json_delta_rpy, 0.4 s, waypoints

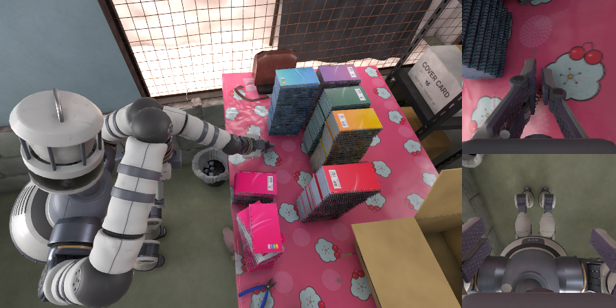R 320 -24 1007, -16 0 -99, 0 -100 0, 120. L 660 200 775, 68 31 -67, 2 -91 -41, 6. Camera 476 -285 1567, 4 51 -86, 100 -7 0

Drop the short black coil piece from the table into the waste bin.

{"right": {"position": {"x": 0.2, "y": 0.0, "z": -0.1}}, "left": {"position": {"x": -7.7, "y": -0.8, "z": 5.8}, "rotation": {"roll": -0.2, "pitch": 1.6, "yaw": -0.2}, "grip": 0.07}}
